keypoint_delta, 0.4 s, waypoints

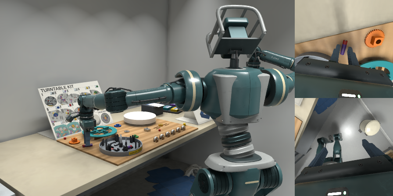R 599 268 1603, 0 100 -1, 97 0 25, 110. L -293 497 1326, 0 100 -1, -42 0 91, 25. Base. Camera 531, 0 20 98, 100 -1 0

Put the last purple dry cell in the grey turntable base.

R500500500 L500509499500500502500501502 B500500500
